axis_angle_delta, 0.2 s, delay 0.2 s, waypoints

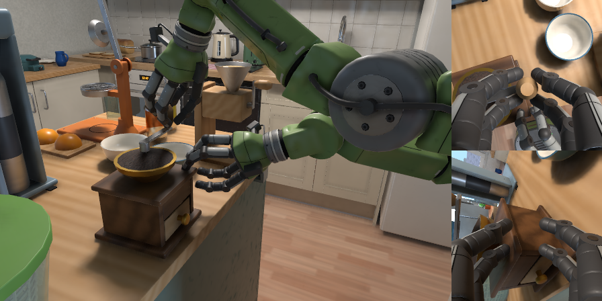R 619 -23 99, 89 22 -39, -27 -44 -86, 30, tips 18 -23 146, 18 23 146, -18 23 146, -18 -29 147. L 679 -17 207, 42 -12 -90, -26 -96 0, 8, tips 18 12 147, 18 -12 147, -18 -12 147, -18 12 147. Camera 322 493 393, 38 -84 -39, -91 -42 2

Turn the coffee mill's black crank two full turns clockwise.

right position: -0.3 -0.3 -2.0; rotation: -0.48 0.86 -0.19 2.9; gripper: 3.0; thumb: 0.0 0.0 0.0; index: 0.0 0.0 0.0; middle: 0.0 0.0 0.0; ring: 0.0 4.2 -1.8
left position: -0.1 0.0 -0.3; gripper: 0.9; thumb: 0.0 0.0 0.0; index: 0.0 0.0 0.0; middle: 0.0 0.0 0.0; ring: 0.0 0.0 0.0
